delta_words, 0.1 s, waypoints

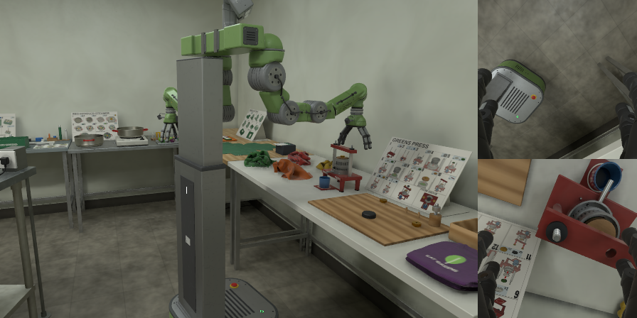R 573 296 1703, 0 100 0, -68 0 73, 126, tips 19 -73 147, 18 73 146, -18 73 147, -18 -74 147. L -393 329 2039, 0 100 0, 36 0 93, 126, tips 18 74 147, 18 -74 147, -18 -74 147, -18 74 147. Base. Camera 530, 0 22 98, 100 -1 0

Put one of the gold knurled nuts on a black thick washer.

R up 10 near 5 close 19t500513500i500488500m500488500r500512500 L right 0 tipaway 0 B500500500
